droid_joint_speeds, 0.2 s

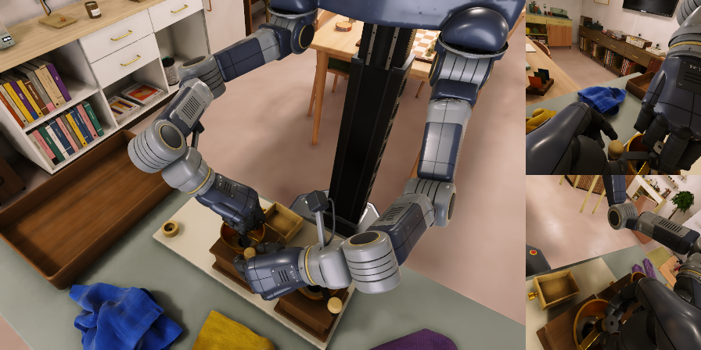R joints 10 88 -71 37 110 -97 -84, 573 -44 975, 0 0 -100, -42 91 0, 21, tips 15 28 125, 24 63 126, 7 65 126, -10 40 66, -22 39 60. L joints 10 59 -22 55 69 -81 4, 620 14 972, -35 -66 -67, -89 46 1, 16, tips 15 -25 125, 16 -69 126, 6 -43 74, -10 -40 66, -21 -39 59. Torso joints 528. Base. Camera 855 217 1515, -56 -40 -73, -55 84 -4

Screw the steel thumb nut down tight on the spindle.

[0.30, -0.06, -0.04, 0.53, -0.01, 0.40, 0.60, 0.96, 0.000, 0.012, 0.000, 0.001, -0.006, -0.001, 0.000, -0.010, 0.000, 0.000, 0.000, 0.000, 0.000, 0.000, 0.000, 0.00, 0.00, 0.00, 0.00, 0.00, 0.00, 0.01, 0.84, 0.000, 0.000, 0.000, 0.000, 0.000, 0.000, 0.000, 0.000, 0.000, 0.000, 0.000, 0.000, 0.000, 0.000, 0.000, -0.002, 0.000, 0.000, 0.00]
